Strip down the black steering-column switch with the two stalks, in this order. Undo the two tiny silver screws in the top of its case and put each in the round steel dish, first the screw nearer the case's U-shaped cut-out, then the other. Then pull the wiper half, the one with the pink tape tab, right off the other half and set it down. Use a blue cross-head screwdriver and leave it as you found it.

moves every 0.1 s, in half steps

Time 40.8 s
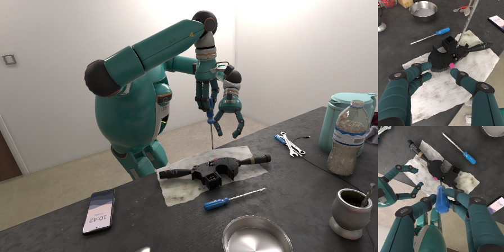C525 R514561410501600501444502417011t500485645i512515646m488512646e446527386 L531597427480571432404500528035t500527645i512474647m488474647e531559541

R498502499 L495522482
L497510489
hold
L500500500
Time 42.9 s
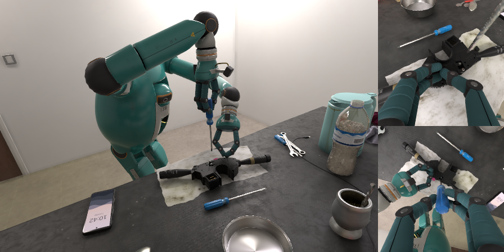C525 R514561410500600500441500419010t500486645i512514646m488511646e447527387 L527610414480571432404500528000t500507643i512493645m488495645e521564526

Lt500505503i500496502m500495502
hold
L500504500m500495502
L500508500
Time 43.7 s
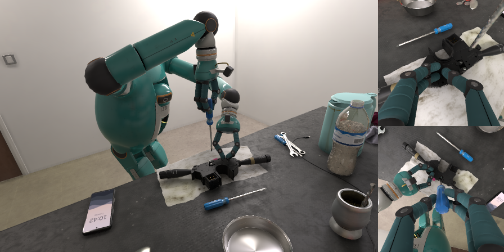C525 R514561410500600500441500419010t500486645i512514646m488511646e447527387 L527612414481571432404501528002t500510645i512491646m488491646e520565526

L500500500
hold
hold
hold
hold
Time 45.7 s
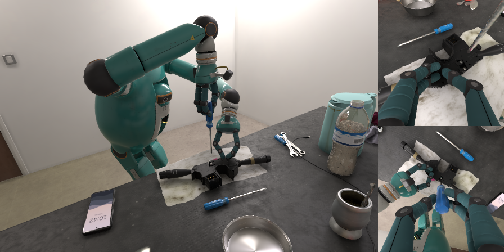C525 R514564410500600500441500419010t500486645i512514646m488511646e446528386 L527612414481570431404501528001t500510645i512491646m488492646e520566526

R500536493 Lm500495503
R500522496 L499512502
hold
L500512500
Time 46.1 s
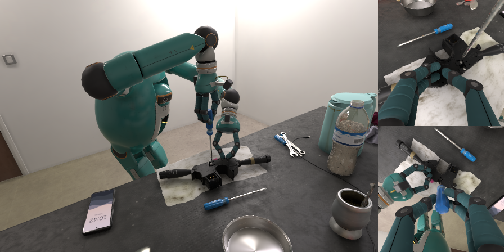C525 R513570409500600500441500419010t500486645i512514646m488511646e444530385 L527612414481570431404501528001t500510645i512491646m488492647e520566526

hold
Lm500494502
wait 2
Lm500494503
R500504500 Lm500494503
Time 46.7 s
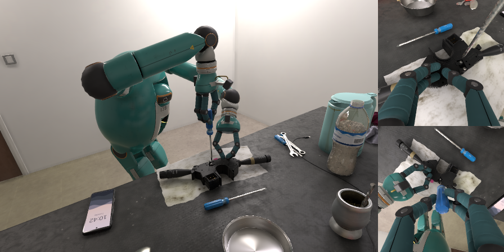C525 R513570409500600500441500419010t500486645i512514646m488511646e444530385 L527612414481570431404501528002t500510645i512491646m488491646e520566526

R500508500
R498512499
R497514501 Lm500494503
R499510502
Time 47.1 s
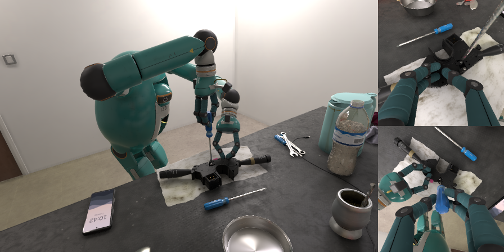C525 R513572409500600500441500419010t500486645i512514646m488511646e444530385 L527612414481570431404501528002t500510645i512491646m488491646e520565526

Lm500493503
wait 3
R501502498
hold
hold
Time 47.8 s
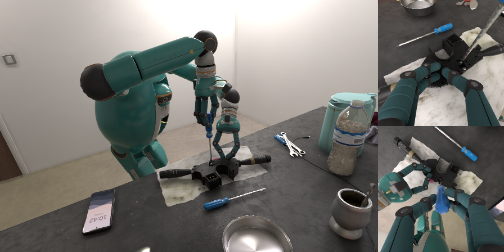C525 R513573409500600500441500419010t500486645i512514646m488511646e444530385 L527612414481570431404501528002t500510645i512491646m488491646e520565526

R501500498
hold
Lm500493503
hold
R501504498
R501506498
R501506498
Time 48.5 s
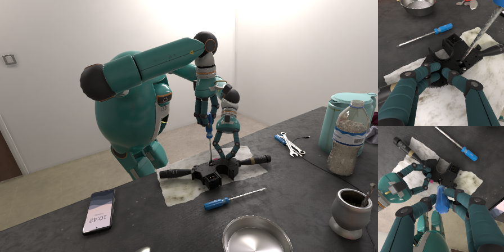C525 R513573409500600500441500419010t500486645i512514646m488511646e443530385 L527612414481570431404501528002t500510645i512491646m488491646e520565526

R501506498
R501506498 Lm500492503
R501500498
hold
Lm500493503
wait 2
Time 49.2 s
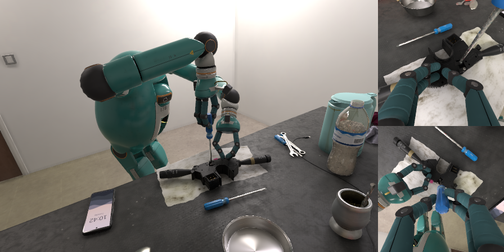C525 R513574409500600500441500419010t500486645i512514646m488511646e444531385 L526612414481570431404501528002t500510645i512491646m488491646e520566526

hold
R502500501 L500512500
R502498501
R502498501m500484493
R502500501
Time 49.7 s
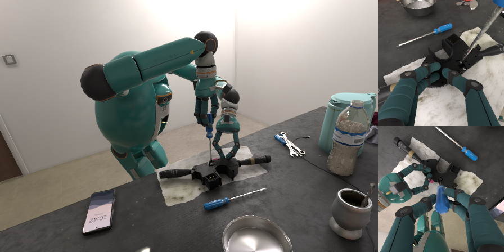C525 R513573409500600500441500419010t500486645i512514646m488511646e444531385 L526612414481570432404501528002t500510645i512491646m488490647e520565526

R502502501
R503504499
R501506498
R501504498500498500500
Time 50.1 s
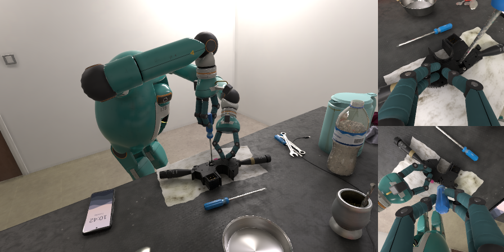C525 R513574410500600500441500419010t500486645i512514646m488511646e444531385 L526612414481570432404501528002t500510645i512491646m488490647e520565526

R501504498500484500500
R501504498500476500500
R501504498501496503500
R501504498501522503500 Lm500494503
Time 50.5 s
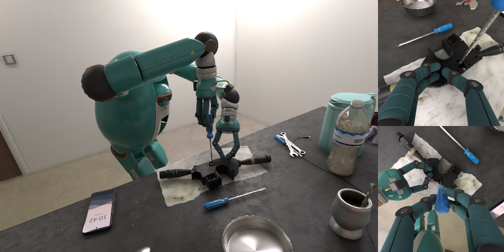C525 R513574409500600500448500415010t500486645i512514646m488511646e444531385 L526612414481570431404501528002t500510645i512491646m488490647e520565526

R500504500500534500500
R500504500500532500500
R501504498500506500500
R502504497500482500500
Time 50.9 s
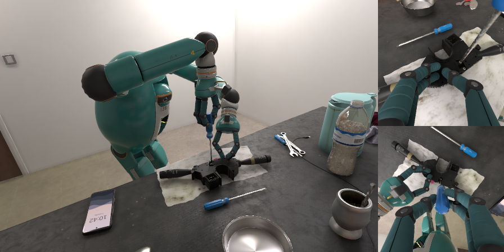C525 R513574410500600500436500423010t500486645i512514646m488511646e444531385 L526612414481570431404501528002t500510645i512491646m488490647e520565526

R501504498500482500500
hold
Lm500495502
hold
R501504498500494500500
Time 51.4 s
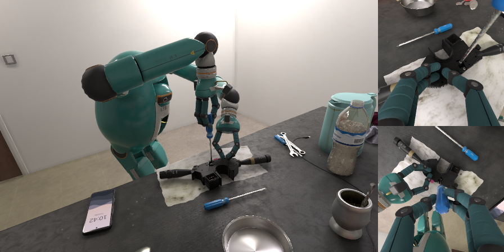C525 R513574410500600500441500419010t500486645i512514646m488511646e444531385 L526612414481570431404501528002t500510645i512491646m488490647e520565526

R501504498500462500500
R501506498502430501500
R503506499502414501500
R503506499499412502500
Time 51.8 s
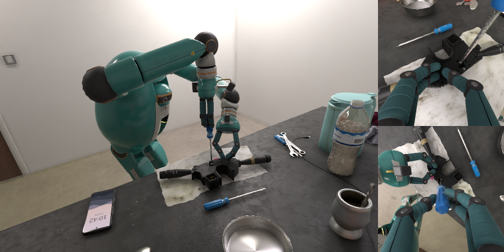C525 R513574410500600500488500401010t500486645i512514646m488511646e444532385 L526612414481570431404501528002t500510645i512491646m488490647e520565526

R501506498499412502500
R500508500500410500500
R501508498500410500500
R501506498499412502500
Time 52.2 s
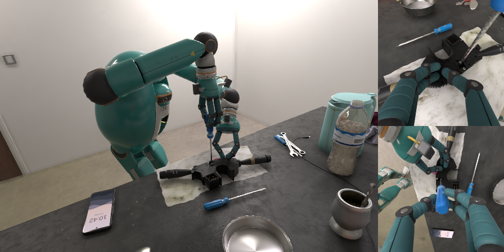C525 R513574410501600500551499414010t500486645i512514646m488511646e445533385 L526612414481570431404501528002t500510645i512491646m488490647e520565526

R503508499499412502500
R503508499502416501500 Lm500496502
R501508498502446501500
hold
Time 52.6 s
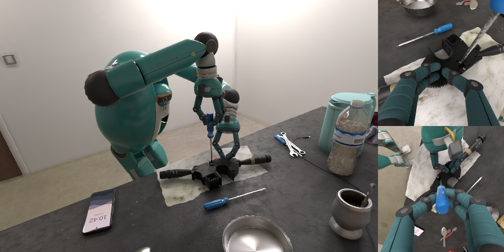C525 R513574410501600500585500447010t500486645i512514646m488511646e445534385 L526612414481570431404501528002t500510645i512491646m488490647e520565526

hold
hold
R501504498499500502500
R499502497501496503500 Lm500497502
R499502497501484503500
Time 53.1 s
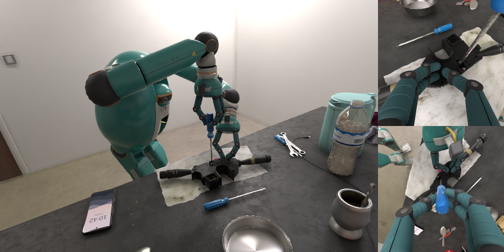C525 R513574410500600500585500448010t500486645i512514646m488511646e446535385 L526612414481570431404501528002t500510645i512491646m488490647e520566526

R500504496499476502500
R502504497500496500500
R501504498500522500500
R501504498500534500500
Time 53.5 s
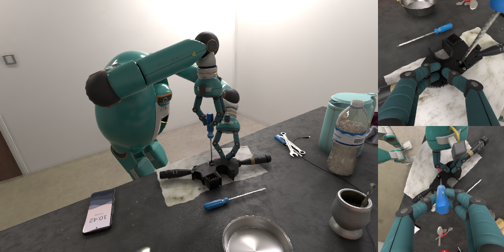C525 R513574409500600500587500450010t500486645i512514646m488511646e446535385 L527612414481570431404501528002t500510645i512491646m488491647e520565526

R501504498500532500500
R501504498502508501500
R500504500502482501500
R500504500500482500500
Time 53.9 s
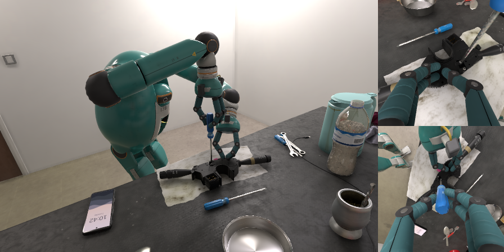C525 R513574409499600500583500445010t500486645i512514646m488511646e446535385 L527612414481570431404501528002t500510645i512491646m488491647e520565526

hold
hold
R501504498500484500500
R501504498500474500500
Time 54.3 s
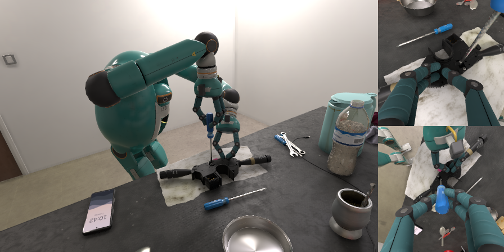C525 R513574410500600500586500449010t500486645i512514646m488511646e446535385 L527612414481570431404501528002t500510645i512491646m488491647e520565526

R502504497501494503500
R502504497501522503500
R503504499500534500500
R503502499500532500500 Lm500497501
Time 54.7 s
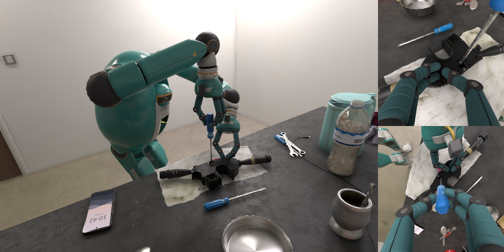C525 R514574409499600500585501447010t500486645i512514646m488511646e446535385 L527612414481570431404501528002t500510645i512491646m488490647e520565526

R501502498500508500500e496494500
R501504498500482500500
R500504500500480500500
hold
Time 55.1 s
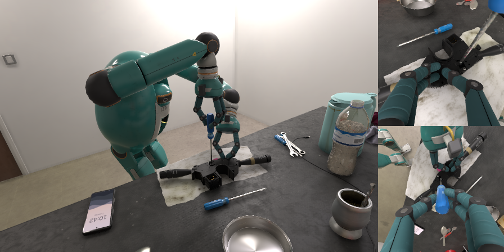C525 R514574409499600500585500447010t500486645i512514646m488511646e446534385 L526612414481570431404501528002t500510645i512491646m488490646e520566526

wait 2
R501504498 Lm500497502
R501506498
R501508498500480500500
R501508498500444500500 L500514500
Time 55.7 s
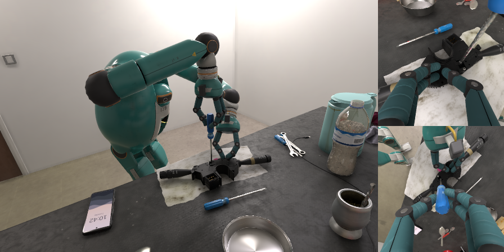C525 R514574409500600500588500453010t500486645i512514646m488511646e446535385 L526612414481570431404501528002t500510645i512491646m488490647e520566526

R501506498502418501500
R501508498501410503500
R501508498499408502500
R502506501500406500500
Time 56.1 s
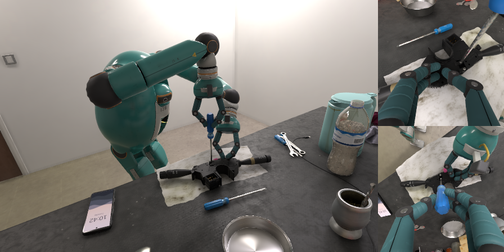C525 R514574409500600500599500514010t500486645i512514646m488511646e446536385 L527612414481570431404501528002t500510645i512491646m488491646e520566526

R502506501502406501500
R501508498501408503500 L499512502
R502508497499408502500
R501506498500406500500t500524487m500485494
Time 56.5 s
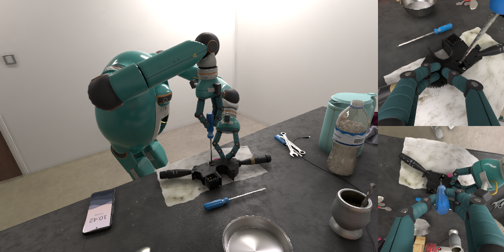C525 R514574409500600500568500573010t500486645i512514646m488511646e447537385 L526612414481570431404501528002t500510645i512491646m488490647e520566526

R500506500502406501500
R501508498499408502500
R501508498499408502500
R500508500501406503500
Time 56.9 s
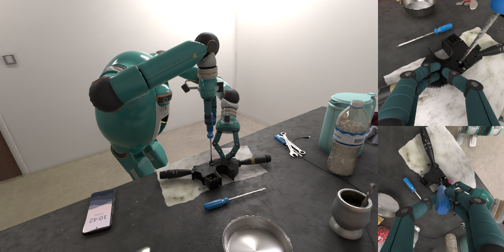C525 R514574409500600500507500600010t500486644i512514646m488511646e447539385 L526612414481570431404501528002t500510645i512491646m488490647e520566526

R501508498501406503500
R501508498500406500500 Lm500498502
R501506498500408500500
R501508498500408500500
